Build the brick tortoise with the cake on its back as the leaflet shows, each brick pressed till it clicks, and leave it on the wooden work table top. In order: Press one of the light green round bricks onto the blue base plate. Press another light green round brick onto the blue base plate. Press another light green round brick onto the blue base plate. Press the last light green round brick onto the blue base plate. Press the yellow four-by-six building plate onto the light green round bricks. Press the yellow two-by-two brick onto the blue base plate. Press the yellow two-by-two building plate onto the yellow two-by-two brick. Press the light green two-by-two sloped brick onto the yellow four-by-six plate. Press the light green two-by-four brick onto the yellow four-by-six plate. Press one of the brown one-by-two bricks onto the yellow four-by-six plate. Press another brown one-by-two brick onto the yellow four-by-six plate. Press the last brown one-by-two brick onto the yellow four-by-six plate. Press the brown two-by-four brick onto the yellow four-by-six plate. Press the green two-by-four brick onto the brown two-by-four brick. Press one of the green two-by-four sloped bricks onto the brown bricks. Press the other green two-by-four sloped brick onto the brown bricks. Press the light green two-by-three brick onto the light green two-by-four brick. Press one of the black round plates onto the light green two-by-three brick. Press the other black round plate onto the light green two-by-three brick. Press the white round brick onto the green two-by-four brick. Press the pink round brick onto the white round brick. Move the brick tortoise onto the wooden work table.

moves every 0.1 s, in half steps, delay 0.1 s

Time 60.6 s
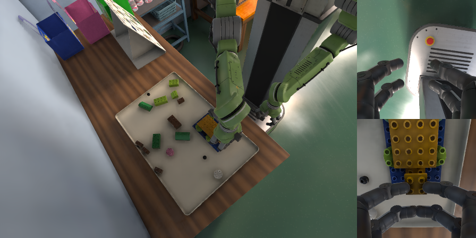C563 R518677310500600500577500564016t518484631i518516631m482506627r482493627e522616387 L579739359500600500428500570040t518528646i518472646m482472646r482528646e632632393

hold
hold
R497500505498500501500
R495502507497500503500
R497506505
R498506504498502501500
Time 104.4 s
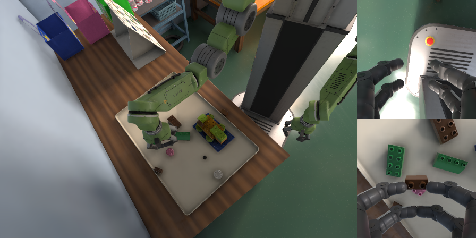C563 R463667309499600499593501538025t519480631i518521631m482506627r482494627e509625367 L608739335500600500411500545040t518528646i518472646m482472646r482528646e649633384

R589500541502408499500
R588500543501408497500e557488559 Le502500499
R584500545503408497500
R581502548504408499500
R578502551502408499500
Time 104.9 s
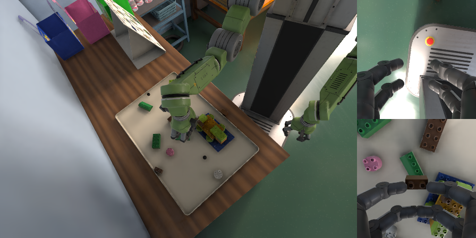C563 R485667320499600500535501594025t519480631i518521631m482506627r482494627e524623384 L608739335500600500411500545040t518528646i518472646m482472646r482528646e649633384

R575502555501408497500
R571502556501408497500e542492570
R568502559502408499500e537502569
R564502559502412499500e533508569 Le501502502
R551502549501428497500e525504555
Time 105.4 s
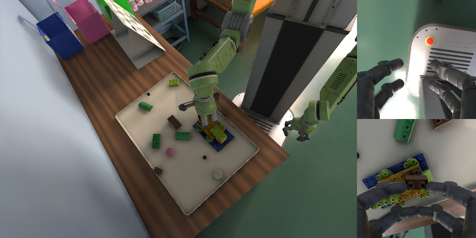C563 R504667336499600499450500586025t519480631i518521631m482506627r482494627e535623403 L608739335500600500411500545040t518528646i518472646m482472646r482528646e649633384

R535504534501450497500e517496538
R518516519504474499500e508504521 Le500498500
R505528507502490499500
R500532500
R500526500t499508496i501488495
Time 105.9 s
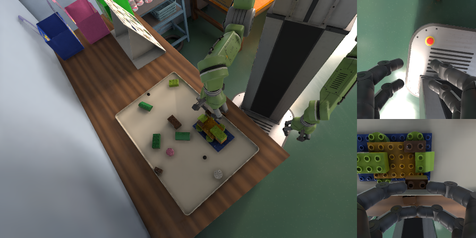C563 R507671340500600500436500577025t519480631i518521631m482506627r482494627e538625409 L608739335500600500411500545040t518528646i518472646m482472646r482528646e649633384

R500514500i501488495
Ri501488495
Ri501488494
Ri501488494
Ri501488494
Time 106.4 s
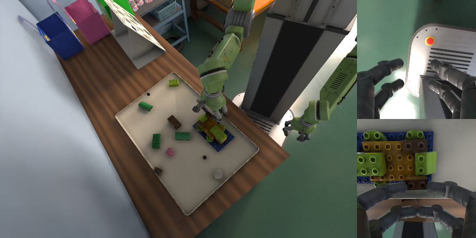C563 R507673340500600500436500577025t518480631i518521631m482506627r482494627e538626409 L608739335500600500411500545040t518528646i518472646m482472646r482528646e649633384

R499504498495504508500i501488494
R500506496489506515500i501488494
R501506497490504513500i501488494e504522522 Le500498500
R500508500i501488494
R497506499i501488494
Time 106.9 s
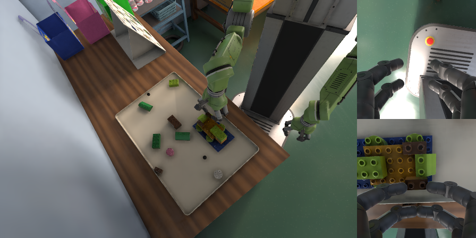C563 R507675339492600494438500578025t518480631i518521631m482506627r482494627e539630413 L608739335500600500411500545040t518528646i518472646m482472646r482528646e649633384

R497504497i501488494
R499502496i501488494
R501502497i501488495
R502502499i501488495
R501504502i501488495
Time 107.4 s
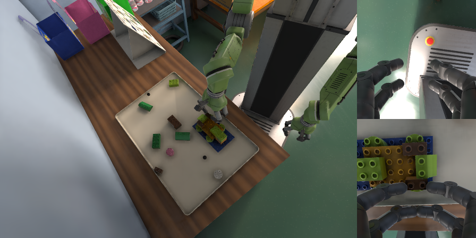C563 R507675339492600494438500578025t518480631i518521631m482506627r482494627e538630412 L608739335500600500411500545040t518528646i518472646m482472646r482528646e649633384

R501508502i501488494
R501514502i501488495
R499518503i501488495
R499518503i501488495
Ri501488495
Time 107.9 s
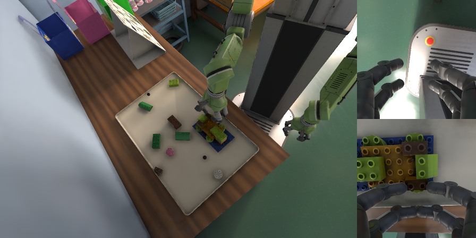C563 R507677339492599493438500578025t518480630i518521630m482506627r482494627e539631413 L608739335500600500411500545040t518528646i518472646m482472646r482528646e649633384

Ri501488496
Ri501488496
Ri501488496
Rt500506498i501491497m500498499r500502499
R501508502t500502499i500497499m500499499r500501499
R501500502t500499500i500500501m500501500r500499500
R499494503t500498500i500501500
R498490501t500497500i500502500m500502500r500498500
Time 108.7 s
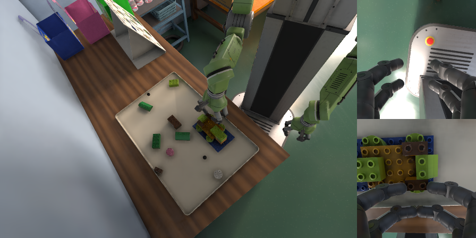C563 R507676339492600494438500578026t518479630i518522630m482507627r482493627e539630413 L608739335500600500411500545040t518528646i518472646m482472646r482528646e649633384

R500480500t500497500i500503500m500503500r500497500
R499472498500502500500i500504500m500510501r500490501
R490474487499514498500t500500501i500502500m500512502r500488502
R480484471499532496500t500501501i500500501m500510503r500490503
R465494449498554494500i500497500m500506502r500494502
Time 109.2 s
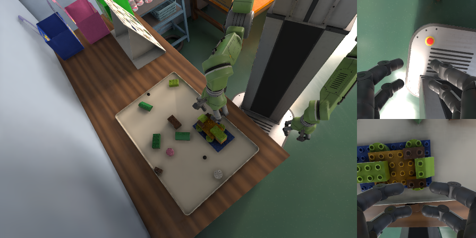C563 R505671336493600494447501585032t518477631i518525630m482518629r482482629e537629408 L608739335500600500411500545040t518528646i518472646m482472646r482528646e649633384

R451498433498572494500t500501500i500496500
R444500427498580494500i500497500m500502501r500498501
R445500429496582495500
R444500432496582495500
R440498433496582495500
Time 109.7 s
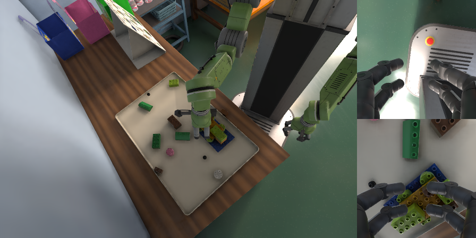C563 R492671318495600497515504599028t518478631i518522630m482521631r482479631e527632386 L608739335500600500411500545040t518528646i518472646m482472646r482528646e649633384

R438498434497582497500
R436500435497582497500
R437500437497582497500
R435498437499582496500
R434498440499582498500
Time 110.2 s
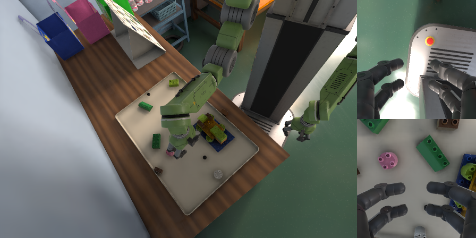C563 R475671301498600499579503562028t518478631i518521630m482521631r482479631e514630365 L608739335500600500411500545040t518528646i518472646m482472646r482528646e649633384

R430500441497582499500
R429500444497582499500
R429500444497582499500
R427506445497582499500
R429514448500578500500
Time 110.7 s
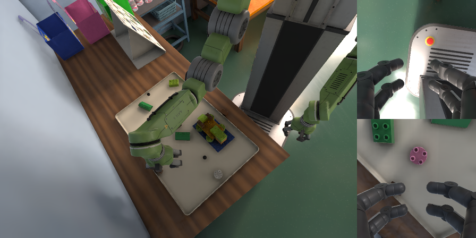C563 R456671285500600500600500491028t518478631i518521630m482521631r482479631e499622348 L608739335500600500411500545040t518528646i518472646m482472646r482528646e649633384

R442520460498564501500
R459520473498544501500
R480514488498524501500
R495504498
hold
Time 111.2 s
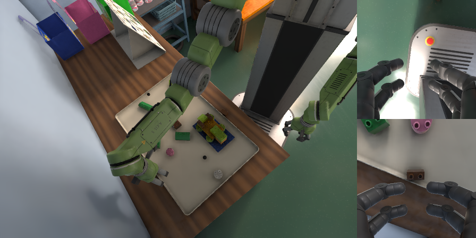C563 R447675279501600501590500457028t518478631i518521630m482521631r482479631e492613341 L608739335500600500411500545040t518528646i518472646m482472646r482528646e649633384

hold
hold
R500500500
R501510502498498501500
R501526504
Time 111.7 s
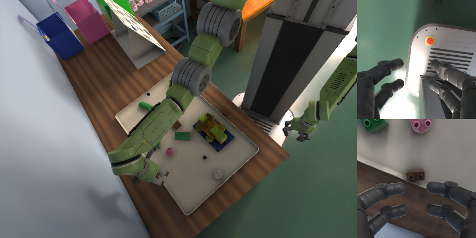C563 R447676279500600500591500458028t518478631i518521630m482521631r482479631e492614341 L608739335500600500411500545040t518528646i518472646m482472646r482528646e649633384

R502536506498498501500
R501534504
R501526502
R503516501
R503506501t500505500i500495500m500495500r500505500
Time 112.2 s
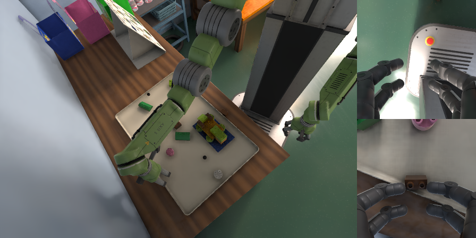C563 R447684279500600500591500458028t518478630i518521630m482521631r482479631e492615341 L608739335500600500411500545040t518528646i518472646m482472646r482528646e649633384

R501502502
R501500502t501500500i500501500m500495500r500505500
Ri500500499m500495500r500505500
Rt500499499m500495500r500505500
Rm500495500r500505500
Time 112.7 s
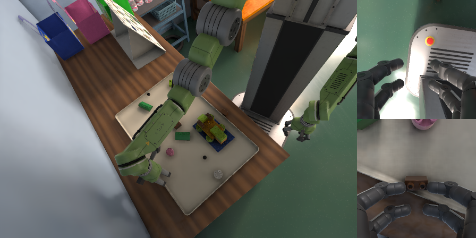C563 R447684279500600499591500458027t519478630i518522630m482514631r482486631e492615341 L608739335500600500411500545040t518528646i518472646m482472646r482528646e649633384

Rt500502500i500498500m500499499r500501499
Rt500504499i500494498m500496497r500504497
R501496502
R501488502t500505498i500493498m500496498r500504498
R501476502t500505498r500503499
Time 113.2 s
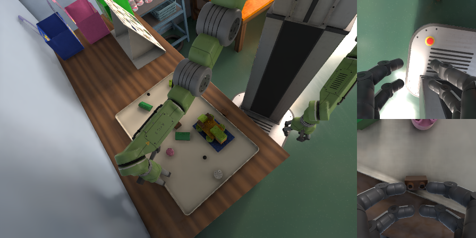C563 R447683279500600499591500459025t518479631i518521630m482510628r482490628e492615342 L608739335500600500411500545040t518528646i518472646m482472646r482528646e649633384

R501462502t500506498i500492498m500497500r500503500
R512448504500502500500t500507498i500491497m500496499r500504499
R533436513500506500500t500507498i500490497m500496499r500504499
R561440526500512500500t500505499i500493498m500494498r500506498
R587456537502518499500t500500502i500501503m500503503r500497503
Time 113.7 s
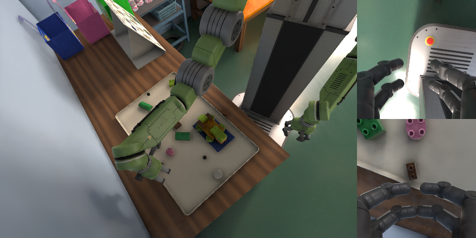C563 R453670282499600498589500454007t519487628i518511628m482506628r482494628e497620345 L608739335500600500411500545040t518528646i518472646m482472646r482528646e649633384

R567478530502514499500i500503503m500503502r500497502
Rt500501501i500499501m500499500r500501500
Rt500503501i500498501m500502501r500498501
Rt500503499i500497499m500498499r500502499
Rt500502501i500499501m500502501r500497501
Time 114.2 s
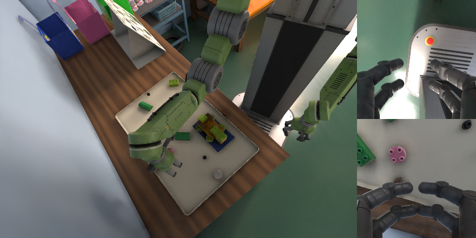C563 R461668285500600499586500449005t519489630i518510630m482508630r482492630e502624349 L608739335500600500411500545040t518528646i518472646m482472646r482528646e649633384

Rr500498501
Rt500499501i500502501m500503501r500496501
R501496502t500493500i500507500m500508501r500492501
R501494502t500488500i500513500m500513500r500487500
R501492502t500484500i500516500m500517500r500484500
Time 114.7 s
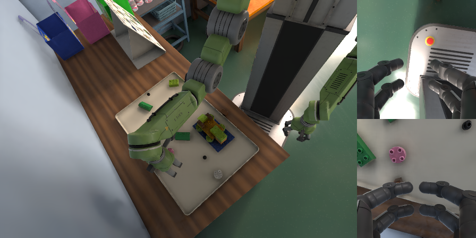C563 R461667285500600499586500449020t519481631i518518631m482517631r482482631e502623349 L608739335500600500411500545040t518528646i518472646m482472646r482528646e649633384

R501492502i500513500
R501490502r500492500
R501490502
hold
R503496501
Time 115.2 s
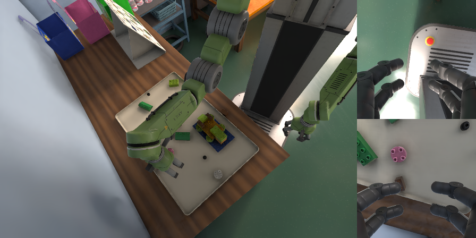C563 R461665285500600499586500449040t519472631i518528631m482528631r482472631e502623348 L608739335500600500411500545040t518528646i518472646m482472646r482528646e649633384

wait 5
R501498502
hold
R501498504
hold
R501498502
R498500501500504500500t500504500i500496500m500496500r500504500
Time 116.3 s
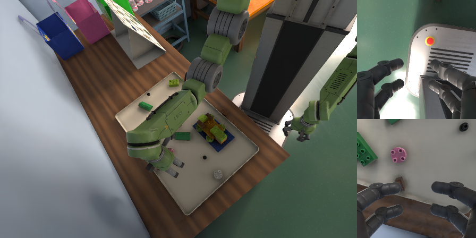C563 R461665286500600499586500449040t519472631i518528631m482528631r482472631e502623349 L608739335500600500411500545040t518528646i518472646m482472646r482528646e649633384

R494506502500516500500t500504499i500497499m500497499r500503499
R489512504500532500500t500502500i500499500m500499500r500501500
R481514505500552500500t500499500i500499500m500499500r500501500
R474512506500568500500t500501499i500496499m500496499r500505499
R472514506500574500500t500505498i500491497m500491497r500509497
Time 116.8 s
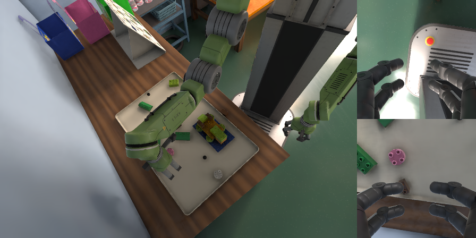C563 R458668286500600500568500426035t519475631i518526630m482525630r482474631e500623348 L608739335500600500411500545040t518528646i518472646m482472646r482528646e649633384

R472514506498574501500t500502500i500498500m500499500r500501500
R473514508498574501500t500500501i500501501
R473512508500574500500
R473512508500574500500
R476514509500570500500
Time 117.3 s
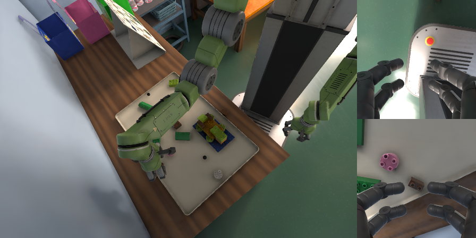C563 R451672288500600500506500400030t519477631i518523630m482523630r482477630e496623348 L608739335500600500411500545040t518528646i518472646m482472646r482528646e649633384

R481514507500554500500
R487512505498536501500
R495506504498518501500
hold
hold
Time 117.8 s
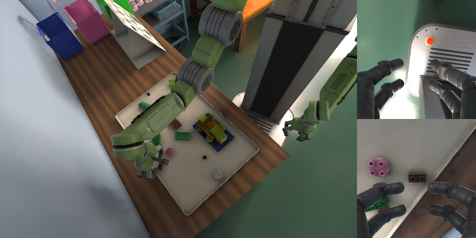C563 R447675289500600500471500404031t519476631i518523630m482523630r482476630e494623349 L608739335500600500411500545040t518528646i518472646m482472646r482528646e649633384

hold
R499518498
R497538499500498500500
R497542499
R498532501
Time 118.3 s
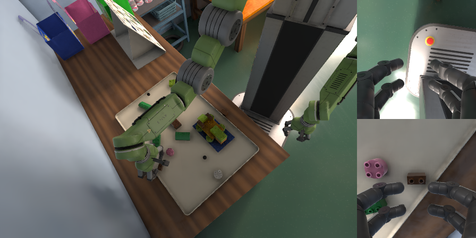C563 R446680288500600500471500404031t519476631i518523630m482524630r482476630e494623348 L608739335500600500411500545040t518528646i518472646m482472646r482528646e649633384

R501520502
R501510502t500503500i500498500m500498500r500503500
Rt500506500i500495500m500495500r500505500
hold
Rt500499499i500500501m500495500r500505500
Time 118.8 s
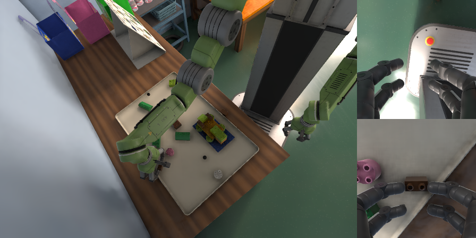C563 R446684288500600500472500404027t519479631i518522631m482521630r482479630e494624349 L608739335500600500411500545040t518528646i518472646m482472646r482528646e649633384

Rt500498499i500501500m500495500r500505500
Rr500505500
Rm500495500r500505500
Rm500495500r500505500
Rr500505500
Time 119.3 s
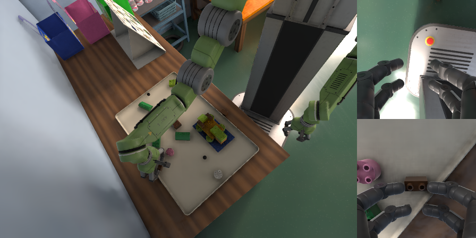C563 R446684288500600500472500404029t519478630i518522631m482514630r482486630e494624349 L608739335500600500411500545040t518528646i518472646m482472646r482528646e649633384

Rt500503500i500497499m500499500r500501500
Rt500506498i500493497m500496497r500504497
Rt500506500i500495500m500498500r500501500
Rt500503500i500498500m500498500r500502500
Rt500505499i500494498m500496499r500504499
Rt500504498m500497498
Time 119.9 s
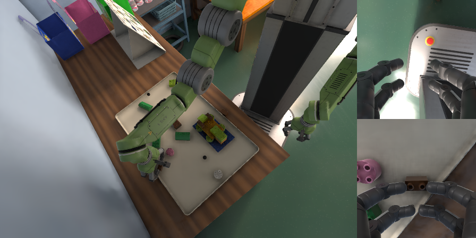C563 R446684288500600500472500404025t519480631i518521631m482510630r482490630e494624349 L608739335500600500411500545040t518528646i518472646m482472646r482528646e649633384

R503494501t500505498i500493497m500496498r500505498
R503484501t500506498i500492497m500497499
R501468502
R501454502t500507496i500491496m500496498r500504498
R501442502i500490496m500495498
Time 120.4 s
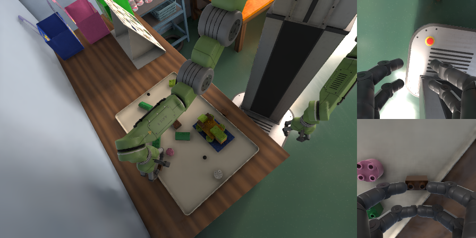C563 R446679288500600500472500404025t519481632i518521631m482507628r482494629e494623349 L608739335500600500411500545040t518528646i518472646m482472646r482528646e649633384

R505436502t500508495i500489495m500495497r500505497
R521444505502490499500i500488495m500494497r500506497
R545462511502480499500i500487494
R576482520502466499500
R601494528500454500500
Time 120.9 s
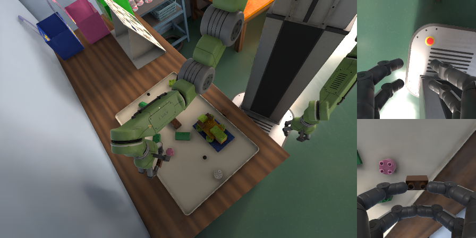C563 R452667290500600500481500402025t519481631i518522631m482506628r482494629e499625351 L608739335500600500411500545040t518528646i518472646m482472646r482528646e649633384

R611500537502448499500e567530547 Le500502500
R611500543502446499500e569510557 Le501502502
R609500548502444499500e568498564 Le502502499
R606502553504442499500e566490571 Le503502497
R604502558503442497500e562484577 Le500502496
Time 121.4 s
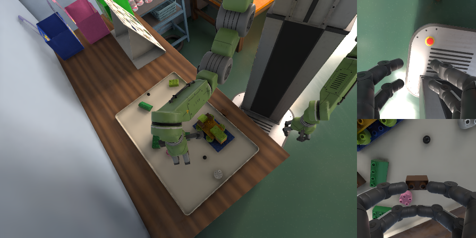C563 R483666302499600499533500406025t519481631i518522631m482506628r482494629e517629367 L608739335500600500411500545040t518528646i518472646m482472646r482528646e649633384

R597502561501444497500e556480579 Le502500499
R576500552502454499500
R551504538502468499500
R527516520503484497500
R509530507503494497500
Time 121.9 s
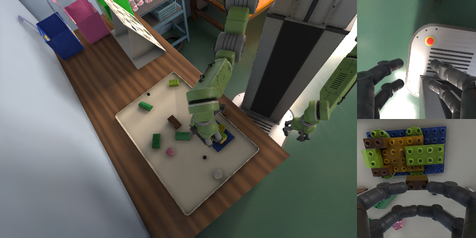C563 R500667313499600499563500422025t519481631i518522631m482506628r482494629e527628382 L608739335500600500411500545040t518528646i518472646m482472646r482528646e649633384

R500532500
R500526500
R500514500
hold
R501500502
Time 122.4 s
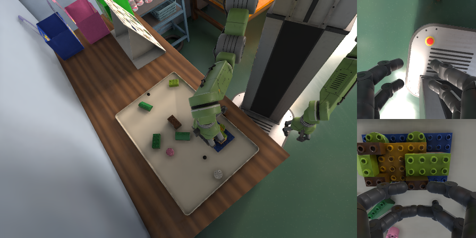C563 R500673313500600500564500423025t519481631i518522631m482506628r482494629e527631382 L608739335500600500411500545040t518528646i518472646m482472646r482528646e649633384

hold
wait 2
R500500500
R500502500
hold
hold
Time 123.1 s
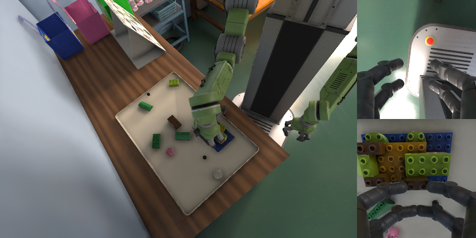C563 R500673313500600500564500423025t519481631i518522631m482506628r482494629e527631382 L608739335500600500411500545040t518528646i518472646m482472646r482528646e649633384

hold
R501500502494500507500
R501500502490500508500
R501502502492500507500
R501506502
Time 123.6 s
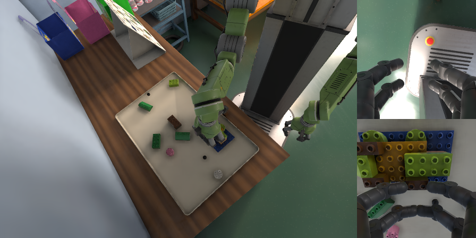C563 R500673313496600496564499423025t519481631i518522631m482506628r482494629e528633385 L608739335500600500411500545040t518528646i518472646m482472646r482528646e649633384

hold
R503504501
R501502502
R500502504
R499502503
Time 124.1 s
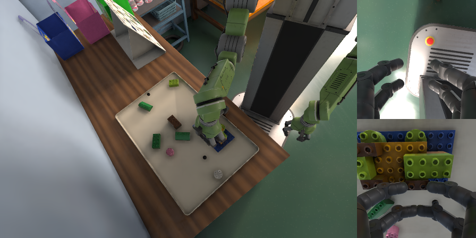C563 R500674313495600495564499423025t519481631i518522631m482506628r482494629e529633386 L608739335500600500411500545040t518528646i518472646m482472646r482528646e649633384

R497504499
R499508498
R501512502
R501516504
R501518504
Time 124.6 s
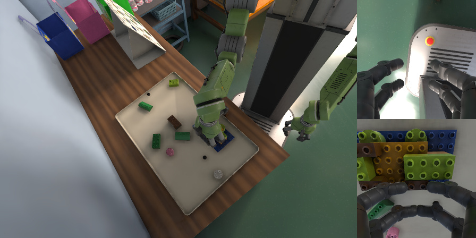C563 R500676313495600495564499423025t519480630i518522630m482506628r482494629e529634386 L608739335500600500411500545040t518528646i518472646m482472646r482528646e649633384

hold
hold
R501506502t500506498i500490497m500495497r500505497
R500498500t500502499i500496499m500498499r500502499
R500492500t500499500i500501500m500501500r500499500
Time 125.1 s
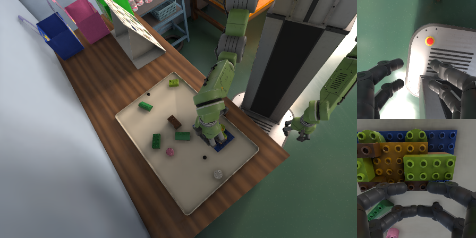C563 R500676313496600496564499423025t519480630i518522630m482507628r482494629e528634386 L608739335500600500411500545040t518528646i518472646m482472646r482528646e649633384

R500486500t500498500
R500476500i500503500m500502500r500498500
R501472502m500506500r500494500
R500480500t500494500i500508500m500515501r500484501
Rt500490501i500512506m500520502r500479502
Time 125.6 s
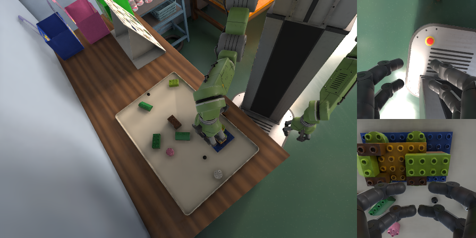C563 R500671313495600495564499423031t519478630i518525630m482513629r482488629e528632385 L608739335500600500411500545040t518528646i518472646m482472646r482528646e649633384

Rt500492501i500510504
Rt500497501i500504501
Ri500499496
Rt500501500i500497496
Ri500496498
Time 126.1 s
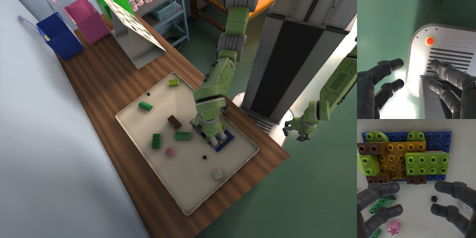C563 R500671313495600495564499423045t519471631i518531631m482529631r482471631e528632385 L608739335500600500411500545040t518528646i518472646m482472646r482528646e649633384

hold
Ri500498500
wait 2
B499502496
B498508483
R501500502 B496516465
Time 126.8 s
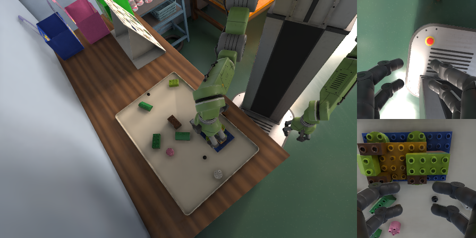C563 R500671315496600495563499422042t519471631i518529631m482529631r482471631e529632386 L608739334500600500412500547040t518528646i518472646m482472646r482528646e650633382

B495523449
B494528439
B494530435
B494529438
B495524447
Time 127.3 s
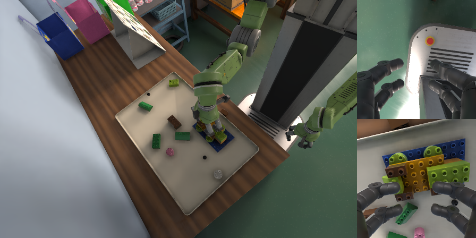C563 R500671328494600496545499411042t519471631i518529631m482529631r482471631e543632392 L610739324500600500423500564040t518528646i518472646m482472646r482528646e661633363

B496517461
B498508480
hold
hold
hold
